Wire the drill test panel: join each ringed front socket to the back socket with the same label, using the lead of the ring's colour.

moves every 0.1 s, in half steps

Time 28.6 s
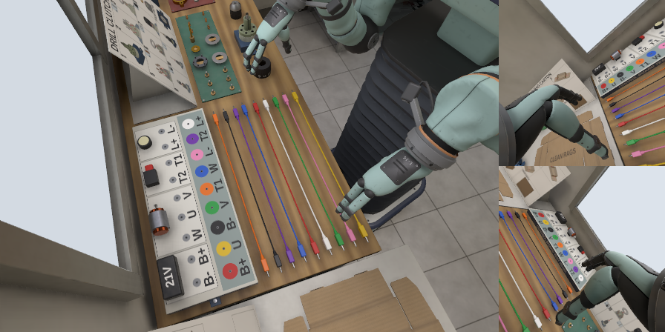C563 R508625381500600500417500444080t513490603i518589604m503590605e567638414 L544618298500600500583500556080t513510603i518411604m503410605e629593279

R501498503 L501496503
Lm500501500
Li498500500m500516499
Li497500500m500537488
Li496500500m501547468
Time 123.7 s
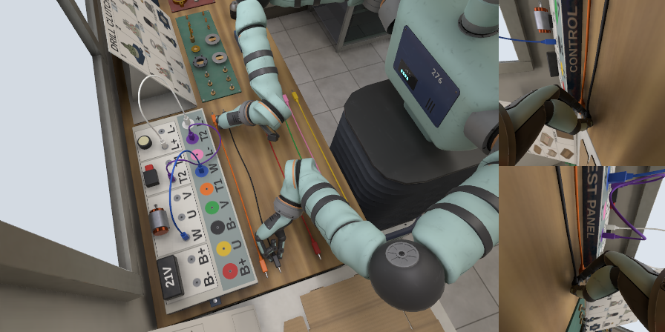C563 R478682383479572566405500469001t512529604i513548606m506537556e500615427 L510683285522573435594501533000t513469604i513450605m506463556e551610266

R498460493478502495500t502511497i502488496m500500498 L499460491516490516500t501489496i502513495m500500498
R498458487472504495500t501507498i501492497m500500498 L497456489521488521500t500493498i501509498m500500498
R495460482468506494500t501508498 L496460486524486522500t500494498i501507498
R494462479468504494500 L495464484524486522500
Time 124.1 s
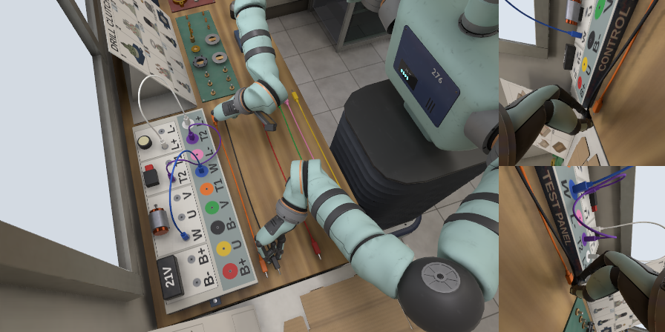C563 R477674379484586549404498473002t512529605i513549606m506537554e501611433 L509674283515585450590509543001t512470604i513450606m506463554e557604259

R494464479470504495500 L493464483522486524500t501493498
R496464480470504495500 L495460484522486524500
R498462479470504495500 L497458484524486522500
R502458473470504495500 L499458485523488520500
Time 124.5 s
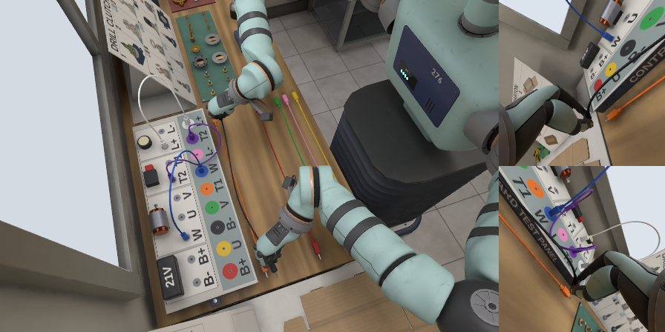C563 R476667373489595529403496476002t512529605i513549606m506537554e502608439 L507667280504594467583515554001t512470604i513450606m506463554e566600252

R503454470470504495500 L500460485519490519500
R501452469470504495500 L500460487519488519500
R501450469470504495500 L496456486521488519500
R502450467470504495500 L493448487521488521500
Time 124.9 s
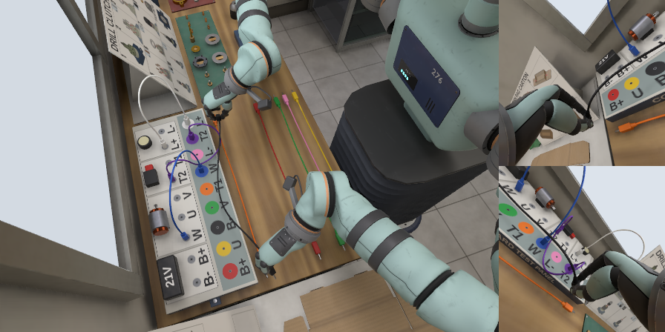C563 R476657365494600506402495480002t513529605i513549606m506537554e503605442 L505658277492598483575517564001t512470604i513450606m506463554e574597247

R503448465470504495500 L491442489522486522500
R501442463472504495500 L485434489524486522500
R501434456472504495500 L478430489522486522500
R503426451470504495500 L473428492521486521500
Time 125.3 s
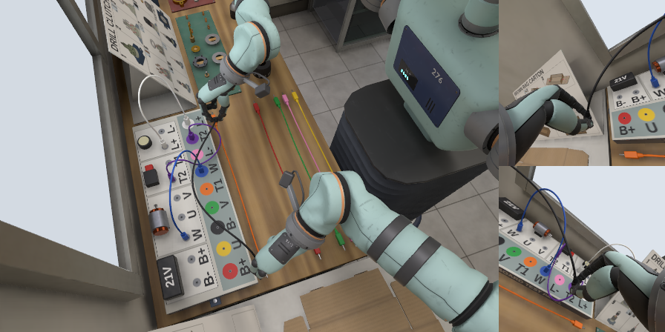C563 R477643355498599485401495485002t513529605i513549606m506537554e503602441 L501643275476597498564517575001t512470604i513450606m506463554e582593244

R502420446470504495500t502509497m500500501 L472428495519488519500e510480503
R502420442470504495500t502511497i502490497 L470428495519490519500t501492498i501508498e505480504
R502422442470504497500t502512496i502488496m500500499 L468428494521488521500t501490497i501509497e503484503
R501430437470504497500t502513496i502487496 L462432494522488522500t502489497i502511497m500499499
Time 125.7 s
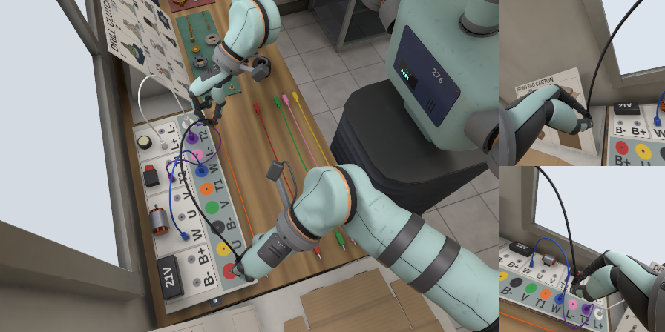C563 R477626341501593463401496489001t513530604i513549606m506537554e502597436 L493627274462592511555513583001t512470604i513450606m506463554e584588244

R501442429470504495500t502514495i503485494 L454438494522488522500t502488496i502512496
R501460416472502495500t502515495i503484494 L444454493522486522500t502487495i503514495
R502478408474502496500 L440472491521488521500t502486495i503515494
R501494404476504497500 L450490493514492515500i502515494m500500499
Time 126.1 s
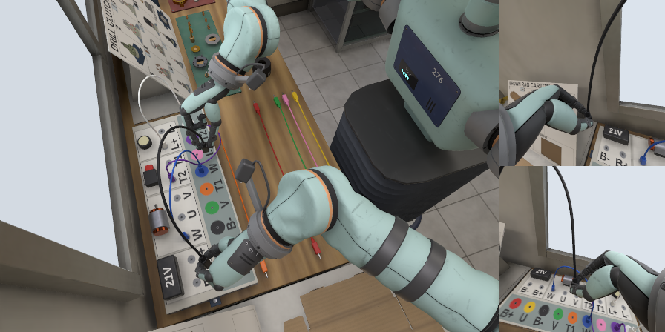C563 R477619321504583445400499491001t513529605i515548606m506537553e501598423 L479619272447582521545506589000t513469604i515450606m506462553e579588246

R503506404477504499500 L462504494509494511500
R504530413479502500500 L458526495510492514500
R503554430482502498500 L449552496514490515500
R502576461488502498500 L463574499511492512500
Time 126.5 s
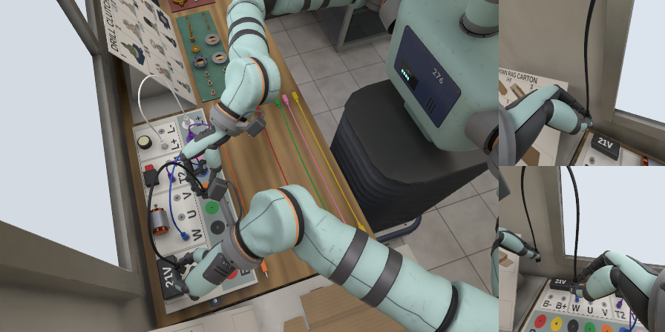C563 R477627303504575434400500493001t513530605i515549606m506537553e502606408 L469627270439575525539502592001t513469604i513450606m506462553e573594248

R502590488492502499500 L485590501506496508500e485548500
R502594501494500500500t502513496i501486495e501562504 L499592502505498506500t501488496i502512496e492546498
R505592504494500500500t502509498i500490497e505560506 L505592504503498505500t501492498i501508498e492550499
R505590504t502508498i500492498e507560504 L505588504503498505500t501494498i501507498m500500501e491550503
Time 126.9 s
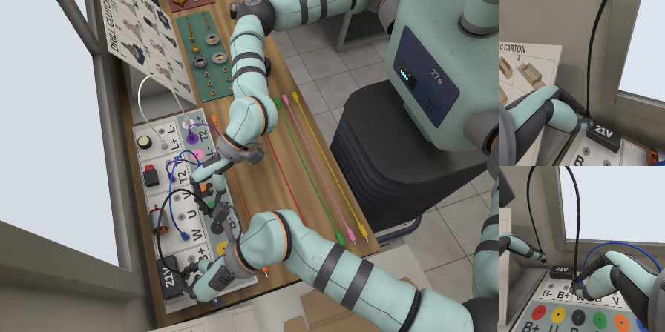C563 R477648302504572430400500494001t514529605i513549606m506537553e502619408 L468648270435571526538501593001t513470605i513450606m506462553e571605248

R503586505496500499500m500500501e510556503 L503584503503498503500t501493498
R501570504i501491497 L501570503m500501502
R501552504 L502550501e494544506
R503534503 L503534503e496540505
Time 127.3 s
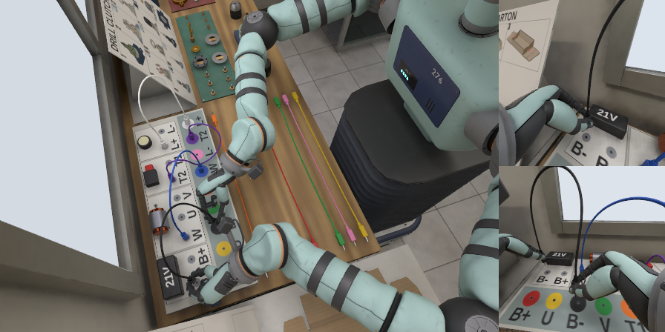C563 R477663302505571430400501494001t514529605i513549606m506537554e504629409 L468663270434571526537500593001t513470605i513450606m506463554e570614248

R504518501 L503518503e497528503
L501506503
hold
L502496501
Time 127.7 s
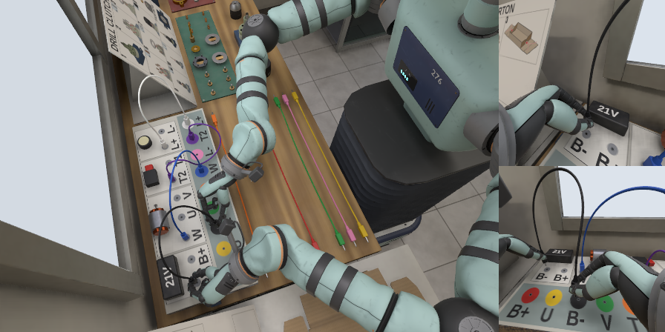C563 R477665302505571430400501494001t514529605i513549606m506537554e504631409 L468665270434571526537500593001t513470605i513450606m506463555e570618248

Rt499508497m500500501
hold
hold
hold
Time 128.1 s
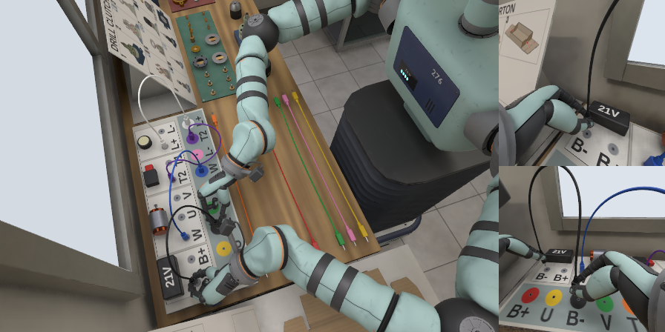C563 R477665302505571430400501494001t513529605i513549606m506537555e504631409 L468665270434571526537500593001t513470605i513450606m506463555e570618248

hold
R501496504 L501494504
hold
hold
R501498503
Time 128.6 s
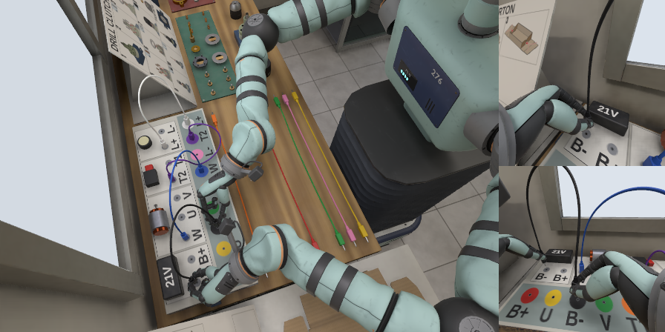C563 R477665302505571430400501494001t513529605i513549606m506537555e504631409 L468665270434571526537500593001t513470605i513450606m506463555e570618248

hold
R501498503499500502500 L501498503
R501500503501500504500 L501500503498500499500
R501504504502500507500 L501504503e496516505
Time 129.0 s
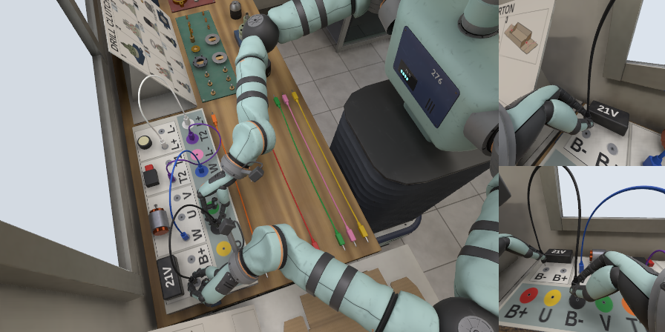C563 R477666302504571430400499494001t513529605i513549606m506537555e505632409 L468666270434571526537500593001t513470605i513450606m506463555e570618248

R501510504502500507500 L501510503499500497500e498526506
R503516503500500506500 L503514503497500497500e496524507
R503516503 L503514503
R501510504 L501510503
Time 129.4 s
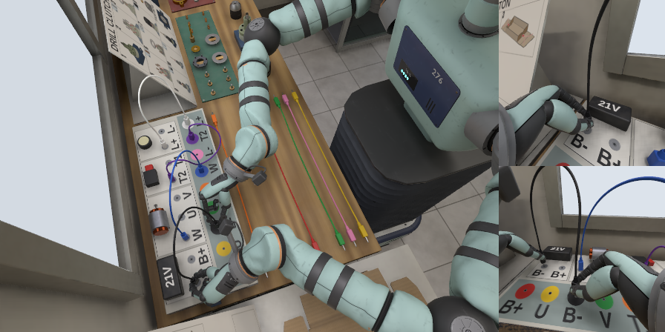C563 R477669302501572430400495494001t513529605i513549606m506537555e506634409 L468669271436572525537501593001t513470605i513450606m506463555e570622249

R501506503 L501506503
R501504503 Le499514504
Rt500510497i501490497 L502502501t501491497i502509497
Rt500511497i502489496m500500499 Lt501490497i502510497m500499499
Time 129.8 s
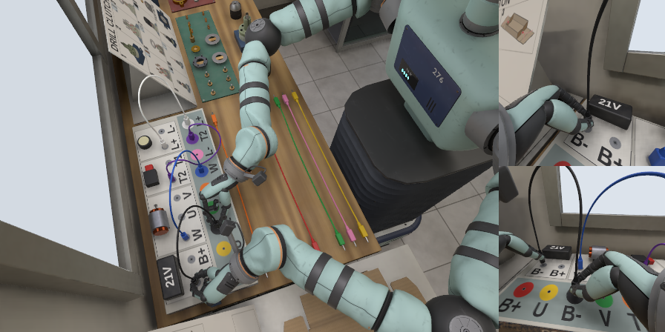C563 R477670303500571430400495494001t514529604i513549606m506537555e506635409 L468670271435572525537501593001t513470605i513450606m506463555e570624249

Rt500512496i502487495 Lt501489496i502511496
Rt500513496i502486495m500500498 Lt500487496i501513496
Rt500515495i502485494 Lt501486495i502514495m500500499
Ri503484494 Li502515494
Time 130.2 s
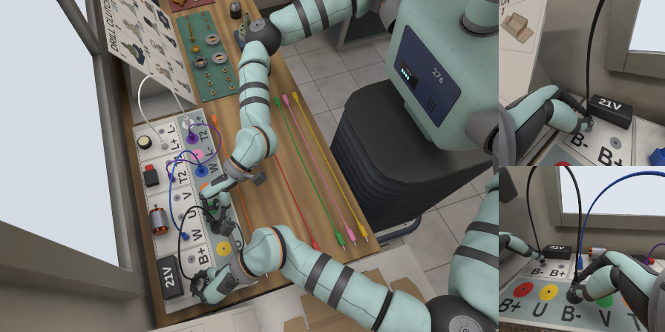C563 R477670303500571430400495494001t514530604i513549606m506537553e506635409 L468670270435572525537501593001t513469604i513450606m506462553e570624249

hold
Rt501519493i504481492 Lt501482493i503518492
R502500501t503529486i506470484m500500501 L501500504t503471486i506528485m500500501
R504502499t504536479i508464477 Lt504464479i507534478
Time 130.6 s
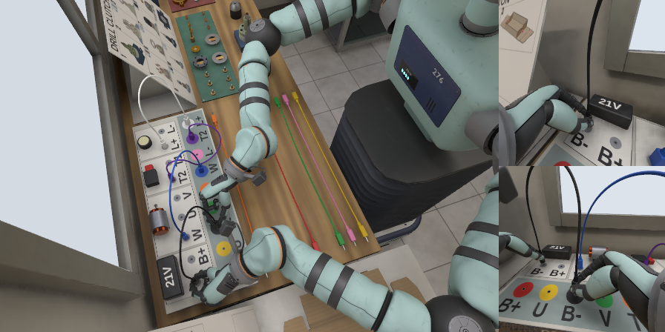C563 R477670303500572430400495494000t514530604i513548606m506537553e506635409 L468670271435572525537501593000t513469604i515451606m506462553e570624249

R504506499i509463476 L501506504t505464479i506535478m499500500
R506512500m500500499 L501514504e498522506
R506520500 L501518504m500500499e499530508
R504522499 L501522504e499528508
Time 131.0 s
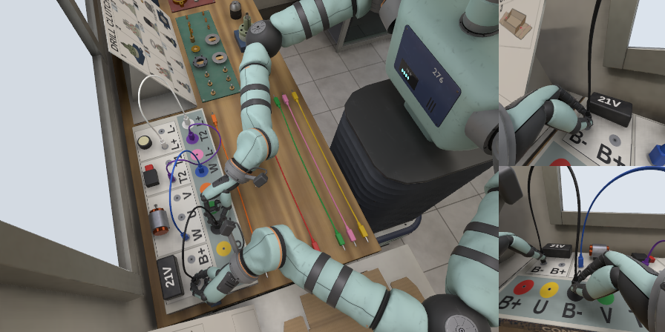C563 R477672302500571430400494494000t514532604i513549606m506537553e506636409 L468672271435572525537501593000t513468604i514451605m505462553e570627250

R504528499 L501528504
R503530497503500499500 L498532506
R503512497 L498512506
R504506499 L498506506
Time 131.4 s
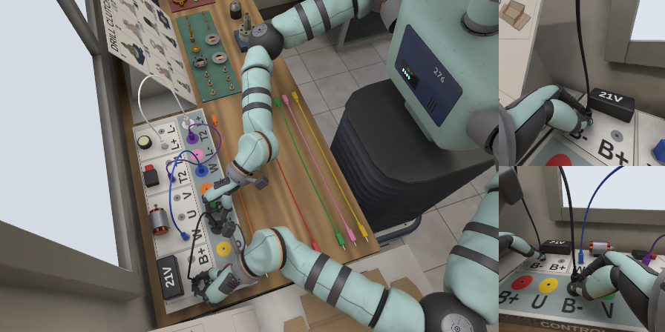C563 R477675302499572430400494494000t516532604i513550606m506537553e507638408 L468675271435572524537502593000t514467604i514449606m506462553e571630251

R503502499t502533481i509461475 L499502504
R503498499 L499498504
hold
R503498499 L499498504
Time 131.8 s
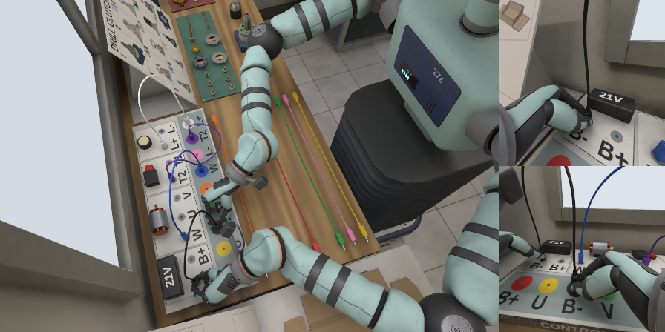C563 R477674302500572430400494494000t515532604i513549606m506537553e507638408 L468674271435572525537501593000t514467604i513449606m506462553e571630250

hold
Rt502533480
hold
hold
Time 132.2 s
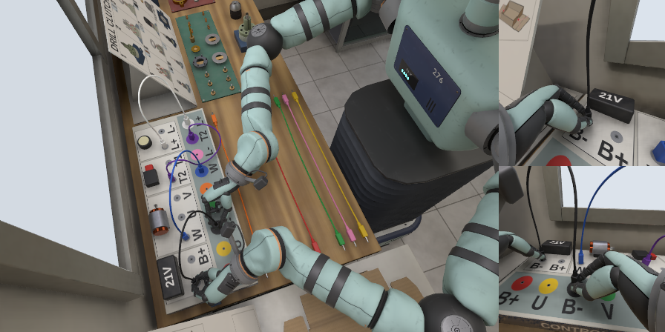C563 R477674302500572431400494494000t514532604i513549606m506537553e507637408 L468674271435572525537501593000t513467604i513450606m506462553e571629250

hold
Rt500518492i504478490
Rt501500500i500499500
Rt500499500i500501500
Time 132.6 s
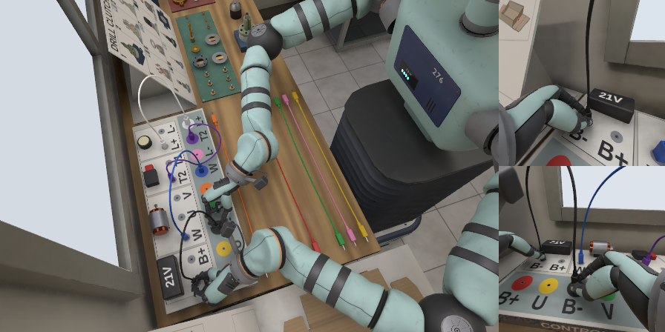C563 R477674302500572431400494494001t515531604i513551607m506537553e507637408 L468674271435572525537501593000t513467604i513450606m506462553e571629250

Rt500499500i500501500
Rt500498500i500501500
Rt500497500i500501499
Rt499492500i499506498m500499504
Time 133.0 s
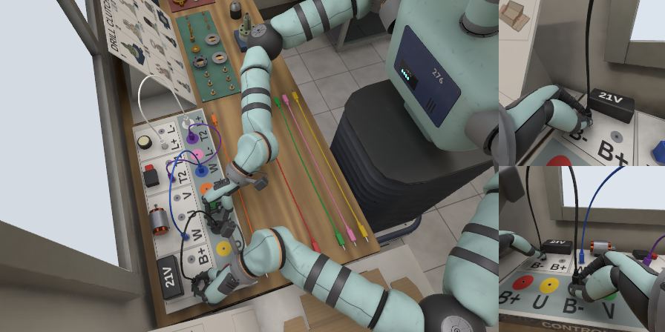C563 R477674302500572431400495494004t514528604i513553606m506537553e507638408 L468674271435572525537501593000t513467604i513450606m506462553e571629250

Rt499494500m500499503
Rt499496500i500503499m500499506
Rm499500504
Ri500498500m499500505
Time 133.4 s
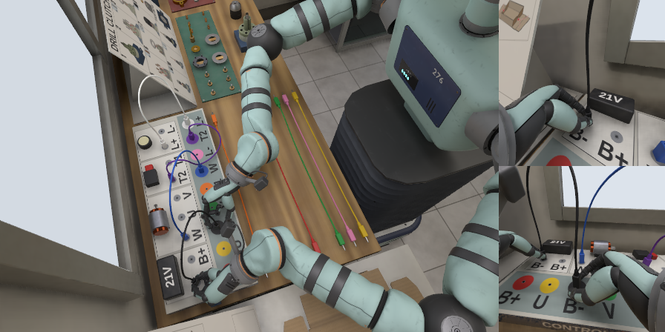C563 R477674302500572431400495494011t513523604i513557605m505536559e507638408 L468674271435572525537501593000t513467604i513450606m506462553e571629250

Rm500501504
R501496503m500500502
Rm500500502
R501490503506500500500m500500501
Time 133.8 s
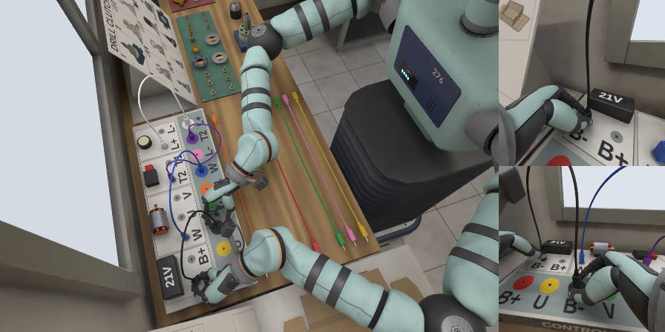C563 R477674302500573431400495494010t513523604i512556605m505536562e507637408 L468674271435572525537501593000t513467604i513450606m506462553e571629250

R499480504521498498500e489458482
R499474502530496499500e488444471
R497474501532496498500e494448467
R498478499530496497500e501454465
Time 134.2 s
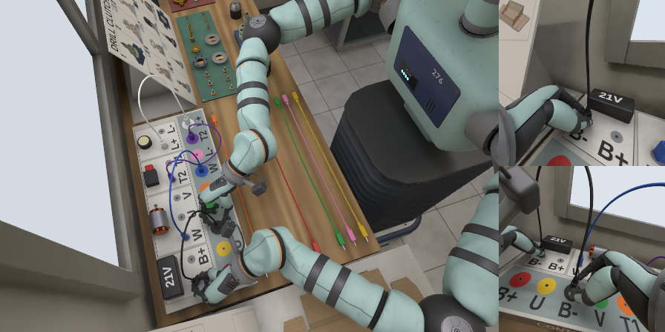C563 R477670302503586448400498491010t513523604i512556605m505536562e505627403 L468674271435572525537501593000t513467604i513450606m506462553e571630250

R501482496528494498500
R501488496523496499500
R501492498517498499500
hold
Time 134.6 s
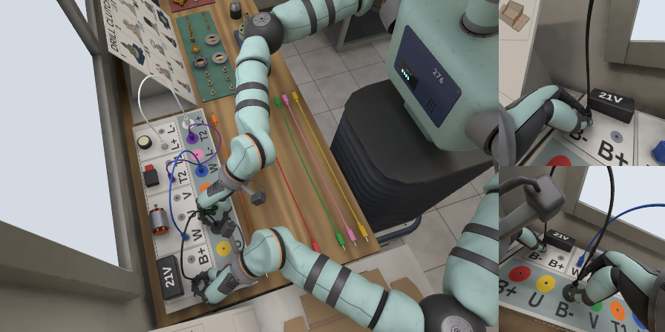C563 R477668302505593462401500488010t513523604i512556605m505536562e506621396 L468674271435572525537501593000t513467604i513450606m506462553e571629250

R501496503502500501500
hold
Lt506466479i508536477
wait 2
R500496500t499504500i500496500
R499496496
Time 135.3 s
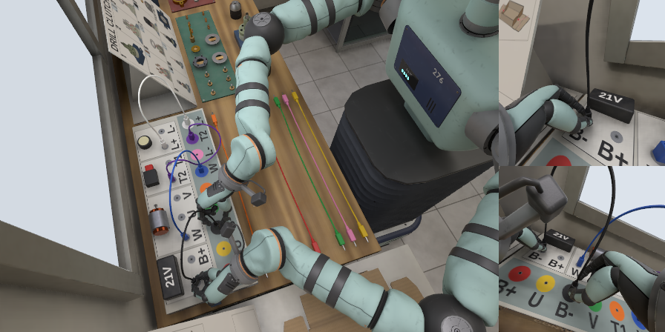C563 R477668302504593463401500488009t513524604i512555605m505536562e506621396 L468674271435572525537501593000t513467604i513450606m506462553e571629250

Ri500496500
Rt500503500i501496500
Rt500503500i500496500
Rt500503500i500496500
